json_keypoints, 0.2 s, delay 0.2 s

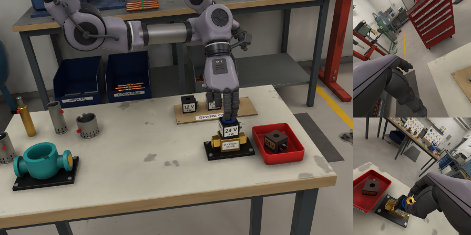R 469 -341 123, 1 0 -100, -25 -97 0, 17, tips 16 30 124, 22 63 126, 5 61 125, -12 43 56, -28 40 51. L 623 1 134, 0 0 -100, -100 0 0, 96, tips 15 12 123, 26 -105 124, 5 -106 125, -16 -106 122, -40 -102 103. Camera 156 -1024 589, 21 82 -54, 95 -30 -8
{"right": {"points": [467.9, -341.4, 242.5, 474.2, -323.2, 122.6, 464.7, -359.3, 122.5], "thumb": [15.6, 29.9, 124.3], "index": [21.9, 63.1, 125.8], "middle": [5.0, 61.2, 125.4], "ring": [-11.8, 43.3, 55.5], "little": [-27.7, 40.1, 50.7]}, "left": {"points": [622.9, 1.0, 254.1, 565.1, 0.9, 134.0, 681.1, 1.0, 134.2], "thumb": [15.0, 12.0, 123.1], "index": [25.9, -105.4, 124.4], "middle": [5.0, -106.2, 125.3], "ring": [-16.1, -106.3, 121.7], "little": [-39.7, -102.0, 103.2]}}

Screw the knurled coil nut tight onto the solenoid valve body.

{"right": {"points": [467.7, -339.7, 242.5, 477.6, -334.3, 122.5, 458.5, -345.9, 122.5], "thumb": [17.8, 46.5, 119.2], "index": [20.7, 52.7, 122.7], "middle": [5.0, 53.4, 122.5], "ring": [-11.6, 42.7, 55.6], "little": [-27.4, 39.8, 51.1]}, "left": {"points": [622.7, 1.6, 253.9, 564.7, 1.4, 133.9, 680.7, 1.7, 133.9]}}
